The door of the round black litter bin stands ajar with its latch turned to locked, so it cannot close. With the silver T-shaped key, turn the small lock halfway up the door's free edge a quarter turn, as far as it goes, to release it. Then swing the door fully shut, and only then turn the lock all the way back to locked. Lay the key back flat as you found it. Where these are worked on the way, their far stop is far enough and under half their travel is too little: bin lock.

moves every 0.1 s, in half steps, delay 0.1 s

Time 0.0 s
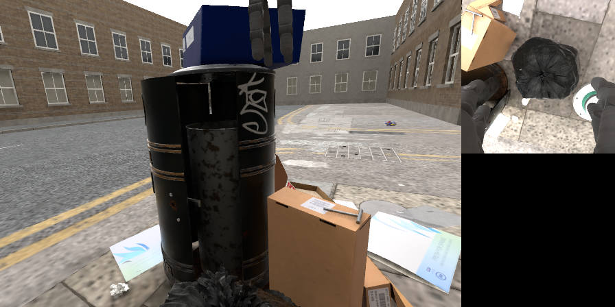C514 R519483346508600505475507403126t518426647i518574647m482574647r482426647e492422330

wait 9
R501500502t500501500i500499500m500499500r500501500
R511500510501494497500t500509500i500491500m500491500r500509500
R521498520501486495500t500512500i500488500m500488500r500512500
R536498537502476492500t500511500i500489500m500489500r500511500
R552496551503468486500t500508499i500490499m500490499r500510499
R566494567503458482500t500506500i500489500m500489500r500511500
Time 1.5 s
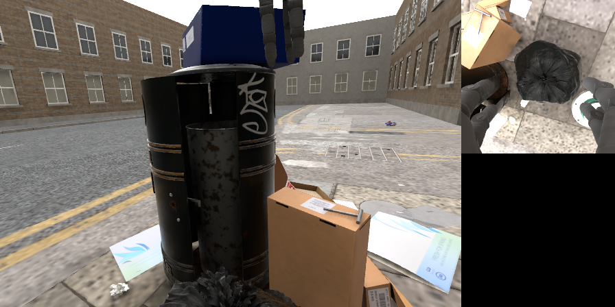C514 R523483350511599507486508401109t518438647i518562647m482562647r482438647e495422334

R575492578503450477500t500505500i500489500m500489500r500511500
R578490584502450476500t500506500i500488500m500488500r500512500
R576488583501450474500t500507500i500489497m500489497r500511497
R574486584500450472500t500508500i500489492m500489492r500511492
R573484587497450472500t500508500i500488486m500488486r500512486
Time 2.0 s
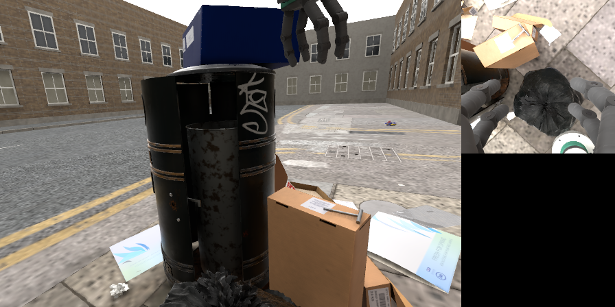C514 R544480372526595517532507406083t518447647i518546646m482546646r482454646e507422348

R571482588497452472500t500509497i500488487m500488487r500512487
R569480587496452470500t500509493i500489491m500489491r500511491
R565478585494454471500t500509490i500489496m500489496r500511496
R560478581492458472500t500512487i500490499m500490499r500509499
R551482570494466475500t500511490
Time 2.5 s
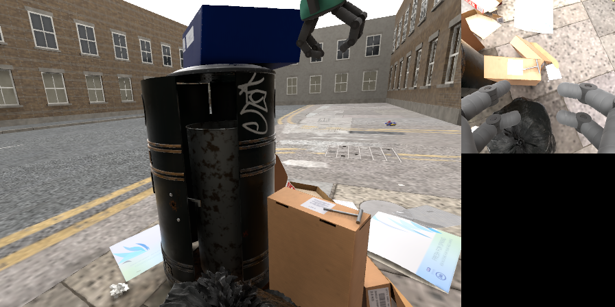C514 R564475396541587528571489431050t518461640i518528631m482528631r482472631e519422365

R538484556495474480500t500509494i500495500m500495500r500505500
R525488538497482483500t500506498i500495500m500495500r500505500
R516492523498488489500t500505500
R509496511500494496500t500505500
R502498503t500507500
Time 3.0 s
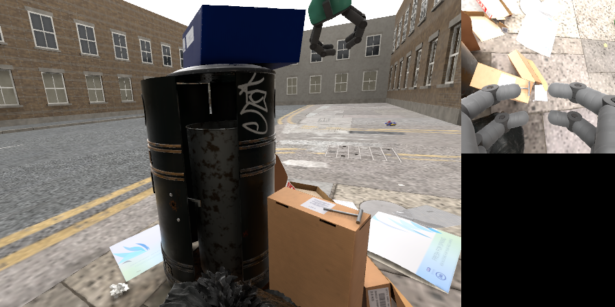C514 R575471410548580535582473449028t518475631i518518631m482518631r482481631e524422374

R500498500500500500500
R499498498t500501499i500498499m500498499r500502499
Rt500502500i500500499m500500499r500501500
R500504500i500501500m500501500
R500510500i500501500m500501500
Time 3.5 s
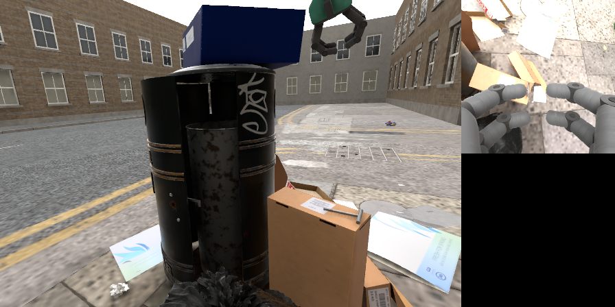C514 R575471411548580535582472450020t518481630i518516630m482516630r482483630e525422375

R500516500e500516500
R500522500e500522500
R500530500e500530500
R500536500e500536500
R500542500e500540500
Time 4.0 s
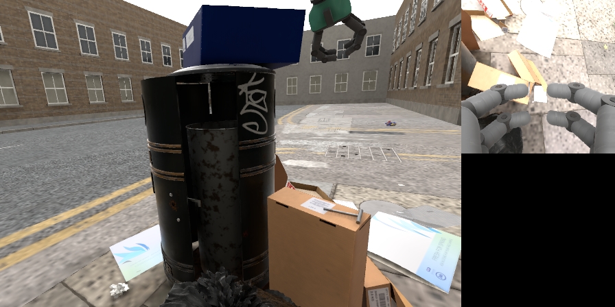C514 R575476411548580535582472450019t518482631i518517630m482517630r482483631e525427375

R500546500e503542501
R500552500e504544502
R500558500e508542505
R500554500e505542504
R500552500e503542501
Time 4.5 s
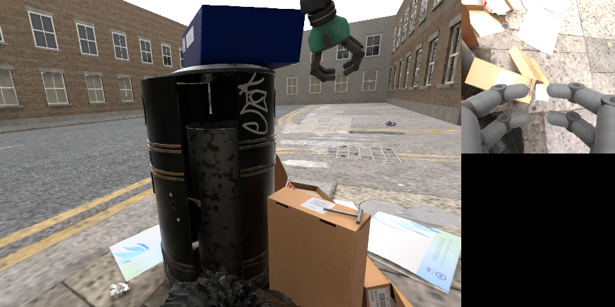C514 R575489411547581534582473450019t518482631i518517630m482517630r482483631e525439375

R500550500e500542500
R500552500e503542501
R500552500e501542502
R500550500e500542500
R500550500e500542500
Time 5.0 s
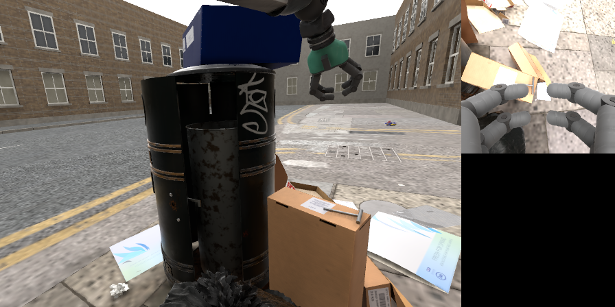C514 R575501411547581534583473450019t518482631i518517630m482517630r482483631e525451375

R500550500e503542501
R500552500e503542501
R500552500e503542501
R500552500e503542501
R500550500e500542500
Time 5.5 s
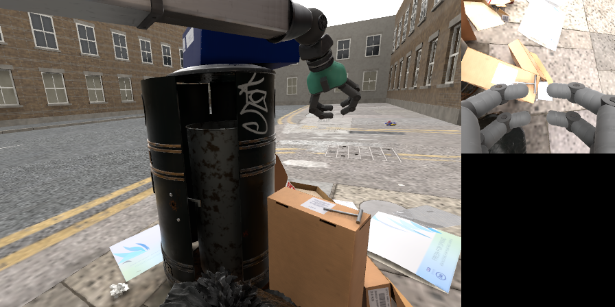C514 R575515411547581534583473450019t518482631i518517630m482517630r482483631e525466375

R500550500e500542500
R500552500e503542501
R500552500e503542501
R500552500e503542501
R500552500e503542501
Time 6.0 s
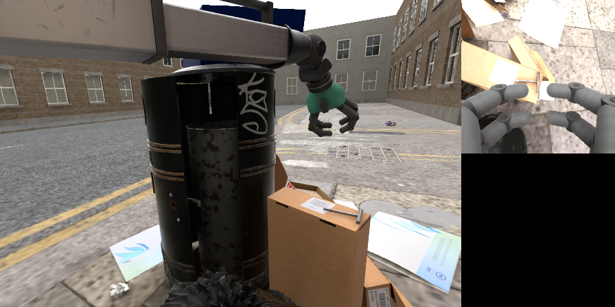C514 R575526411547581534583473450019t518482631i518517630m482517630r482483631e525476375

R500552500e503542501
R500552500e503542501
R500552500e501542502
R500550500e500542500
R500552500e501542502
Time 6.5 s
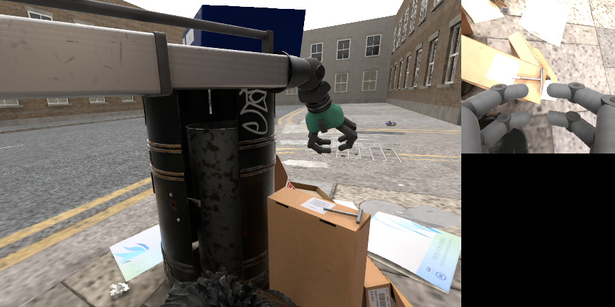C514 R575539411547581534583473450019t518482631i518517630m482517630r482483631e525489375

R500550500e500542500
R500550500e500542500
R500552500e503542501
R500550500e503542501
R500550500e500542500
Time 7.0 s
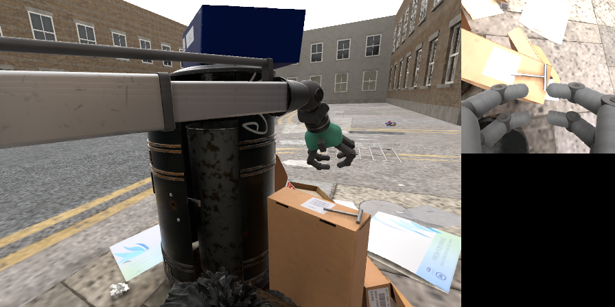C514 R575551411547581534582473450019t518482631i518517630m482517630r482483631e525501375

R500550500e501542502
R500550500e503542501
R500548500e500542500
R500544500e499542498
R500536500e496540498
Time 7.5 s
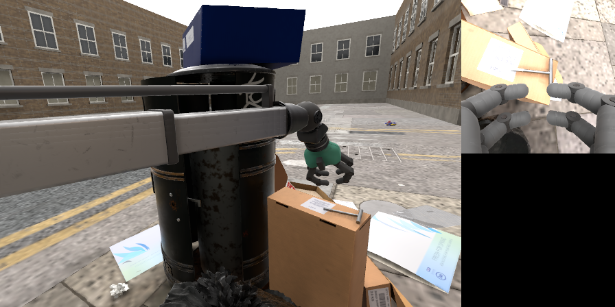C514 R575564411548581534582473450019t518482631i518517630m482517630r482483631e525514375

R500528500e499530498
R500520500e500520500
R500512500e500512500
hold
hold
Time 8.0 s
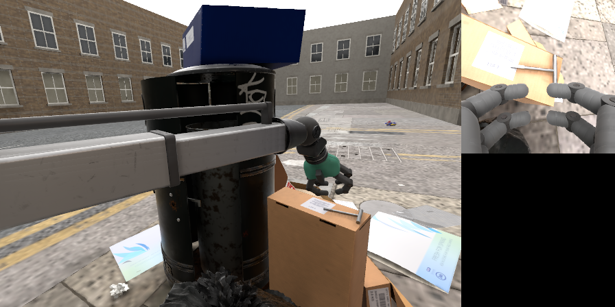C514 R575571411549580535582472450019t518482631i518517630m482517630r482483631e525521375

R513502502502500503500t500499500i500502500m500502500r500498500
R527504507504502507500
R546508510507504512500
R559508513510504517500t500499500
R569508514511504519500
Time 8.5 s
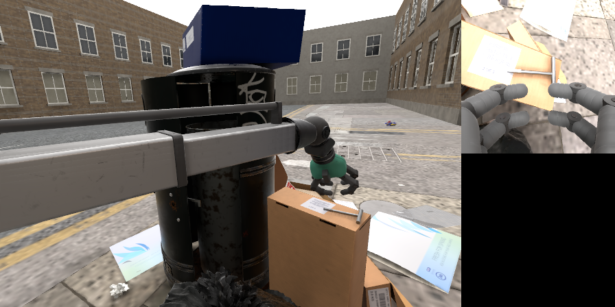C514 R580572412545582537583478448021t518482631i518519630m482519630r482481631e532521375

R568506513511504519500
R560504511509504515500
R547502509507504512500
R533500504507502508500
R523500503506500506500
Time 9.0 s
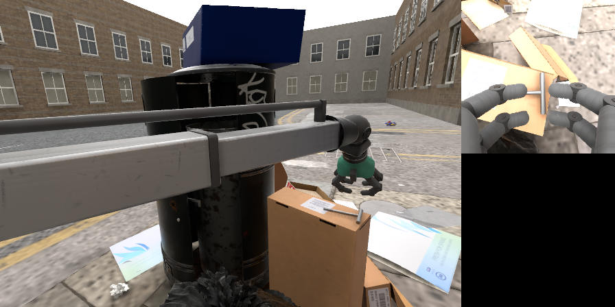C514 R597573415533584543582496444022t518481631i518519630m482519630r482481631e555521376

hold
hold
hold
R500500500
hold
R500510500e500510500
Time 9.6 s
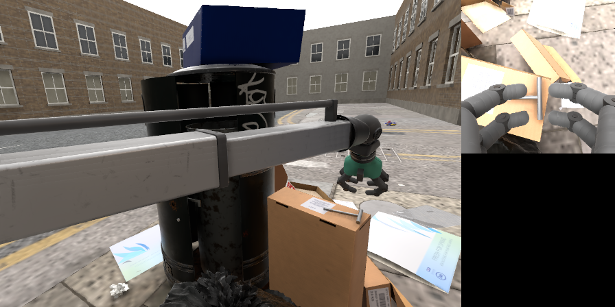C514 R600573416531584545582500443022t518481631i518519630m482519630r482481631e559521375

R500524500e500524500
R500540500e501536502
R500550500e503542505
R501556502e504544507
R500556500e504544507
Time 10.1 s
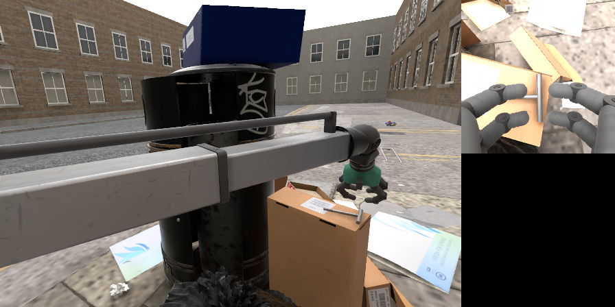C514 R600581416531584545582500443022t518481631i518519630m482519630r482481631e559529375

R500554500e502542503
R500550500e500542500
R500548500e499542498
R500538500e495542496
R500524500e495526496
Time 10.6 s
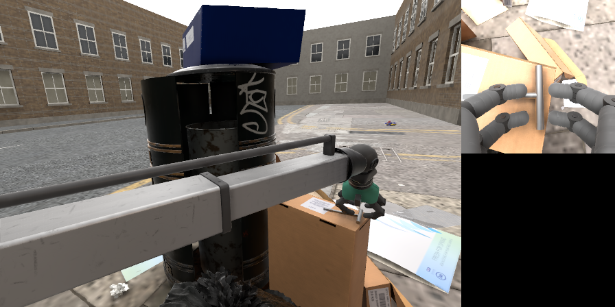C514 R600593416530585544582500443022t518481631i518519630m482519630r482481631e560541376

hold
hold
hold
hold
Rt500506500i500495500m500495500r500505500
hold
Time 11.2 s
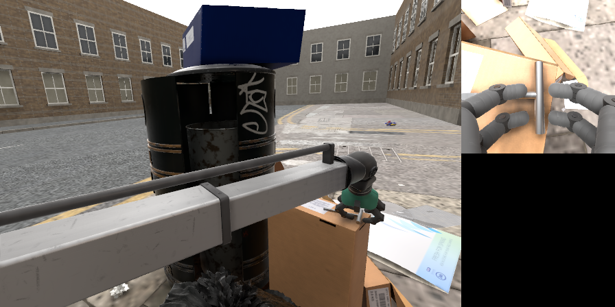C514 R600596416531584545582500443022t518481631i518519630m482519630r482481631e559545375

Rr500505500
Rt500503500i500495500m500495500r500505500
Rt500502500i500495500m500495500r500505500
Rt500503500i500495500m500495500r500505500
Rt500503500i500495500m500501500r500501500
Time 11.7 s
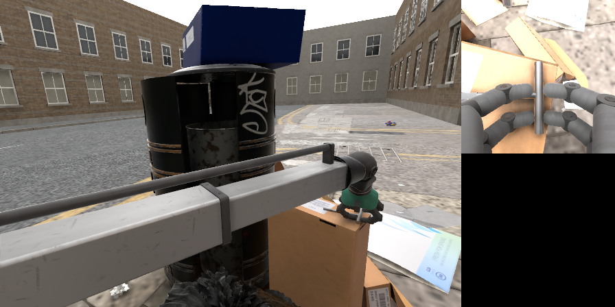C514 R600596416531584545582500443009t518488631i518513630m482513631r482488631e559545375

Rt500504500i500495500m500501500
Rt500504500i500495500r500500499
Rt500504500i500496500
Rt500502500i500499500m500499500r500501500
Rt500501498i500497498m500496498r500505498
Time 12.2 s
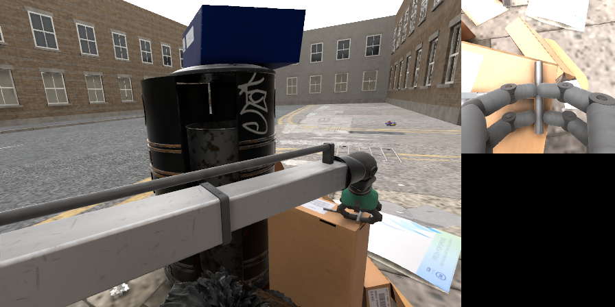C514 R600596416531584545582500443000t518493631i518506631m482513631r482488631e559545375

Rr500504498
Rt500502498i500496498m500495498r500505498
Rt500502499
hold
R500498500
R499498498502500499500
R492498495m500496498
R488500491
R483500487
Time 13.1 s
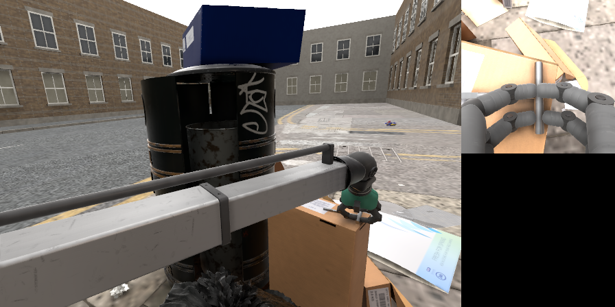C514 R599596415531583546582500443000t518493630i518505630m482512631r482489631e558545374

R480500486
R481500488
R485500490
Rt500501499i500498498
R499500498498500501500r500504498
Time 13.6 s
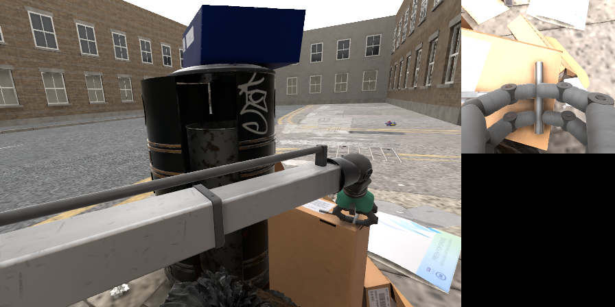C514 R594596412531583546582500443000t518493630i518505630m482512631r482489631e554545371

Rt500497500i500502500m500499499r500501499
Rt500492501i500509501m500503500r500496500
Rt500489502i500513501m500506500r500492500
Rt500492500m500506500r500492500
hold
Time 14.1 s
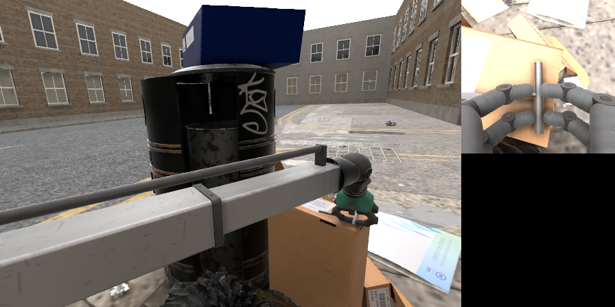C514 R594596412531584545582500443010t518486631i518512631m482514631r482487631e554545371

Rr500498500
hold
hold
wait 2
R500490500e498490501
R500472500e498472501
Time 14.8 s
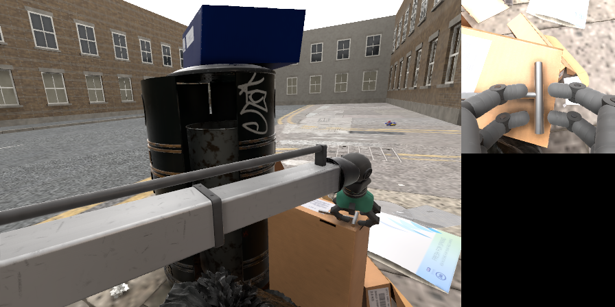C514 R594596412531584545582500443021t518482631i518519631m482519631r482481631e554545371

R500456500e497460499
R500450500e496456498
R500454500e497456499
R500464500e500464500
R500482500e500482500
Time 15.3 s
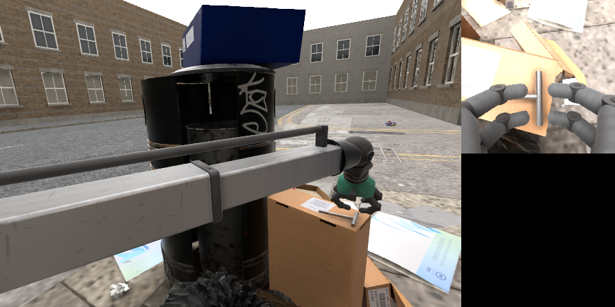C514 R594584412531584545582500443021t518482631i518519631m482519631r482481631e554534371

hold
hold
R499504503501510506500t500501500i500499500m500499500r500501500
R497506507503520512500
R495510510504532523500
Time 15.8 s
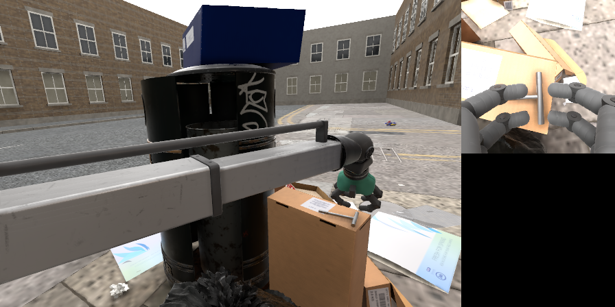C514 R594584412531584544579503439020t518482631i518518631m482518631r482482631e554532372

R493514511504544530500
R491518512502554534500
R491518512501560537500
R493516511502564534500
R493514511500564531500
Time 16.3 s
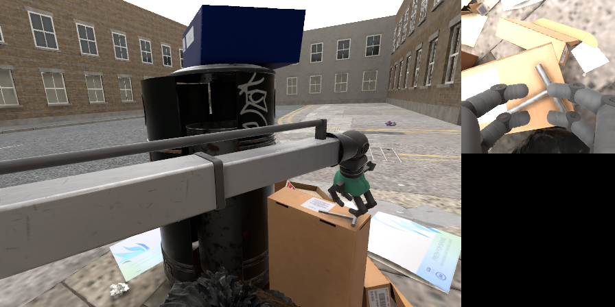C514 R592588415523591534538523411019t518482631i518518631m482518631r482482631e556532380

R491514512497566530500
R491512512496566528500
R492510510496564524500
R494508506496560521500
R494506506496552516500
